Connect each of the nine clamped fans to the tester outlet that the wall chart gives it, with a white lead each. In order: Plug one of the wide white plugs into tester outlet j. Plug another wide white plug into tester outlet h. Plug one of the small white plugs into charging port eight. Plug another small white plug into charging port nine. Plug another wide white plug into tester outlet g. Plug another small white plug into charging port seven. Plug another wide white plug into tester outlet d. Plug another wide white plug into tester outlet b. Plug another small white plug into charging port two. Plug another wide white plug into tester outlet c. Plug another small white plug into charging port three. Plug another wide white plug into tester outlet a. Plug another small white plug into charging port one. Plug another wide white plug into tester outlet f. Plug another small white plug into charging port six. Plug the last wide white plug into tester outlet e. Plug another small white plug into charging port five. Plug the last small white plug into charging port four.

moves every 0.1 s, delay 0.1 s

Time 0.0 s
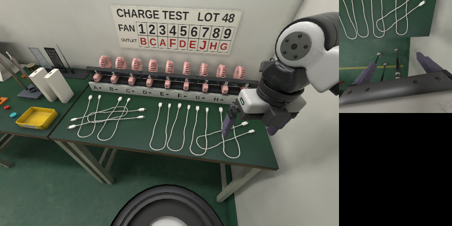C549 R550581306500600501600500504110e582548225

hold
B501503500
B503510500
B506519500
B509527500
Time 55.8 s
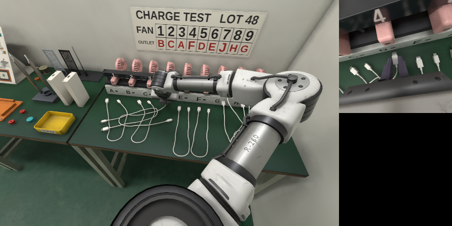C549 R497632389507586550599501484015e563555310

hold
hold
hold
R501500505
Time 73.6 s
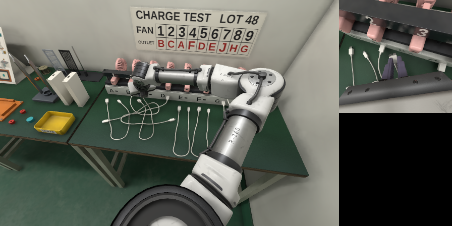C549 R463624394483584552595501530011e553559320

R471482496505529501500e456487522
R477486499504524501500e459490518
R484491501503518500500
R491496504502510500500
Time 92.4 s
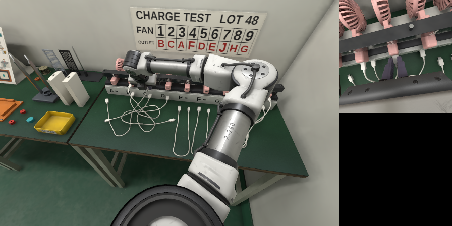C549 R474617396506586550599501485011e548555322

hold
R501500499500501500510
R501500500
hold
hold
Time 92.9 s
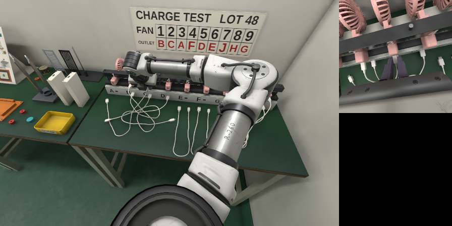C549 R474617397507586551599502485019e548556322

hold
hold
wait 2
R498489494e500491497
R495478488500499500500e501484494
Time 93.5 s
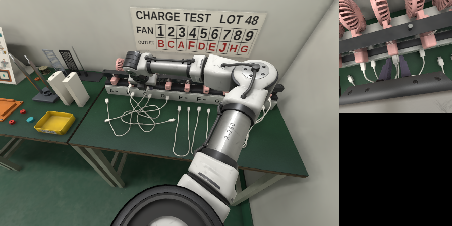C549 R474617396507586551599501484021e548555322

R483472482500497500500e495482497
R468474480499495500504e487485503
R452487486499492500500e474493513
R441502492499490500500e464502521
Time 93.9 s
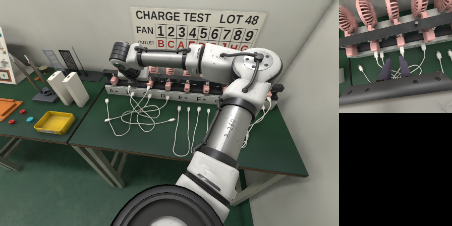C549 R465606389504586551599502490021e545549322

R436510496500489500500e457508524
R435511497500489500500e456510522
R436513497500488500500e455511519
R438516497500489500500e455513516
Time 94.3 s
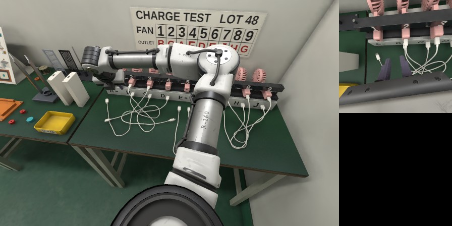C549 R438610387496587550600501506025e528551331

R451526501500491501500e463518513
R466534505500494501500e473521510
R483533507500497500500
R493527506500498500500
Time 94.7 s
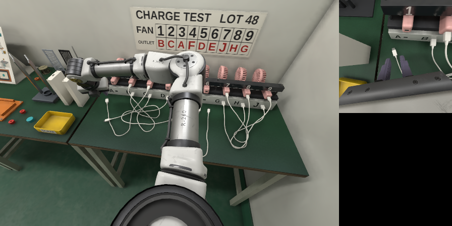C549 R420620388490587549599502517025e512558337

R499517504
R500509502
R500503501
hold
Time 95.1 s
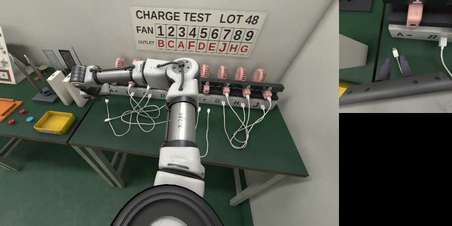C549 R418628389490587548598502518025e510563338

hold
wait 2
R500506506500498500500
R499513511500496500500
R498520513500495500500e497511502
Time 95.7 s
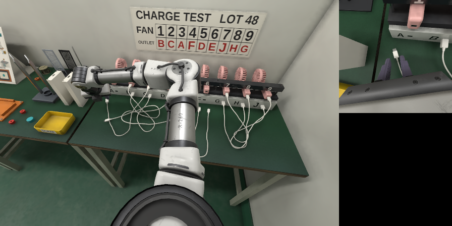C549 R418630391489587548598502520025e510564338

R498522510500496500500e496512502
R499518506e498509501
R500513503
R500506501
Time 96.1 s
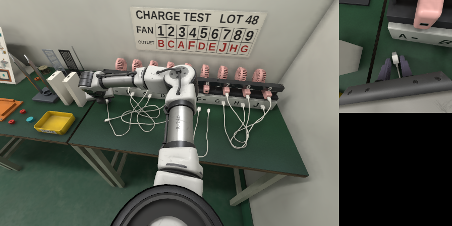C549 R417638395487587548597502524025e509568339

hold
R500503500500499500475
hold
hold
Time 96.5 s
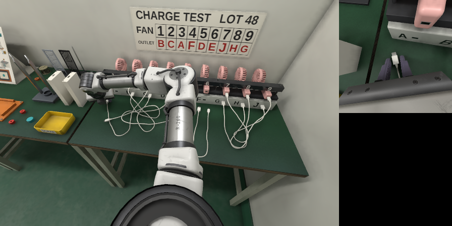C549 R417638395486587548597501525025e509569339

hold
hold
hold
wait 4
R501490501500502501500
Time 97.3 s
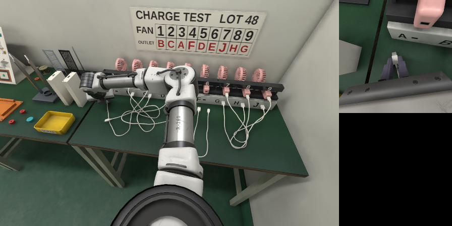C549 R417638395486587548597501525015e509569339

R504479501500506501500
R512477502500515500500e497486499
R518485503500523500500e494487499
R519495506501524500500e493493500
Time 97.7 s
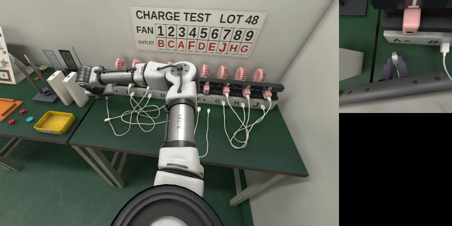C549 R421631395493587549599502510015e509566338

R517501507501520499500e492500501
R511503507501512499500e494502501
R506505507500506500500e495503501
R502504505
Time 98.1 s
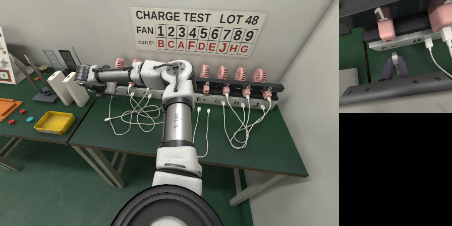C549 R427631398506586550599502486015e507565338

R501503503
hold
hold
hold
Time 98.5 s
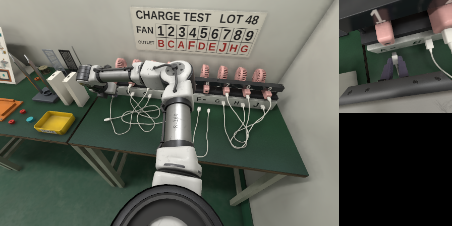C549 R427632399506586550599502485015e506565339

hold
hold
R500500505
R501500509
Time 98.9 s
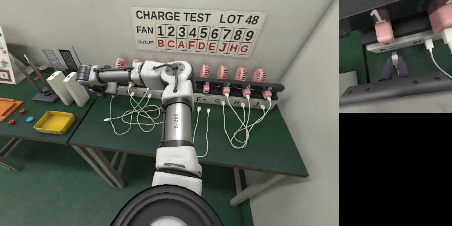C549 R427632400506586550599502485015e506565339

R501500511
R501500511501500500500
R501500511
R502500513
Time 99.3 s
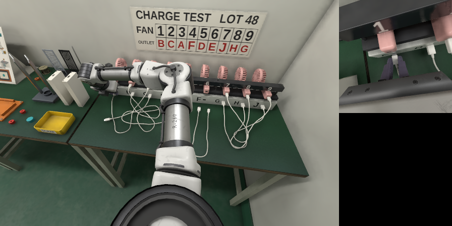C549 R428632403506586550599502485015e505566339

R502500512
R501500508502500500500
R500500503
R500500500
